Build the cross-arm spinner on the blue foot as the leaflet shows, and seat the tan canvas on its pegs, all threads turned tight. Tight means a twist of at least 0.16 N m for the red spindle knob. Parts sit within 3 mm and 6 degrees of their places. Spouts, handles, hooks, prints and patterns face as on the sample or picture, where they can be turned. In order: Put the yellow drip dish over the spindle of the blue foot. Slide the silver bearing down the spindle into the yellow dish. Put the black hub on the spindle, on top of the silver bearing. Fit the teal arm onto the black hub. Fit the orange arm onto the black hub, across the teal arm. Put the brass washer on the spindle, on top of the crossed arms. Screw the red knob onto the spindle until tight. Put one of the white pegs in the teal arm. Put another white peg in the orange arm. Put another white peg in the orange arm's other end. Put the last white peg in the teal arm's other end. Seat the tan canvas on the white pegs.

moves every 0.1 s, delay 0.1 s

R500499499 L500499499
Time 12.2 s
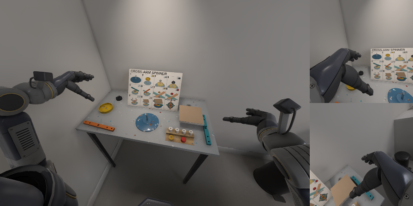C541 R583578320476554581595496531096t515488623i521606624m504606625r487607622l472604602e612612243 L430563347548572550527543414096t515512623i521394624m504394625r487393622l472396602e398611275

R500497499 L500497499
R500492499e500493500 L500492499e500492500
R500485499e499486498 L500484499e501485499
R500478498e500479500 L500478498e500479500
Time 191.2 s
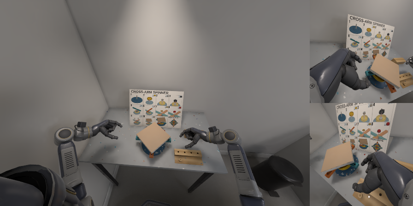C541 R545644330425563478477508597040t515509624i515584625m506543574r490540566l479539559e584633242 L447631336580559495493500400041t515492625i515415626m506457574r490459566l479461560e434637252

R506498499504497505500
R503499499502498503500
hold
hold
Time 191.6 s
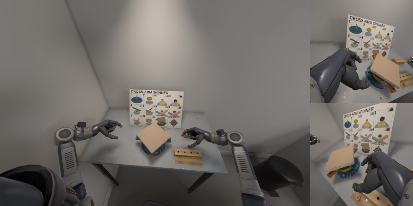C541 R547644330423559478473501596040t515509624i515584625m506543574r490540566l479539559e584633242 L447631336580559495493500400041t515492625i515415626m506457574r490459566l479461560e434637252

hold
hold
hold
hold
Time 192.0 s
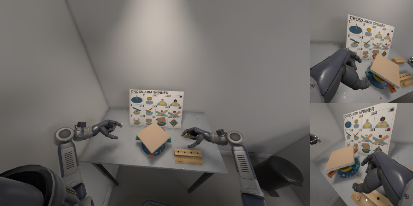C541 R547644330423560478473501596040t515509624i515584625m506543574r490540566l479539559e584633242 L447631336580559495493500400041t515492625i515415626m506457574r490459566l479461560e434637252

hold
hold
hold
hold
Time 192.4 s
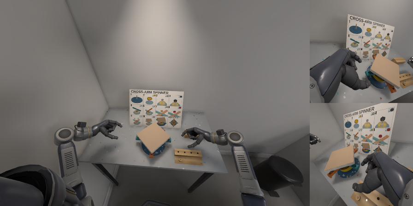C541 R547644330423560478473501596040t515509624i515584625m506543574r490540566l479539559e584633242 L447631336580559495493500400041t515492625i515415626m506457574r490459566l479461560e434637252

done
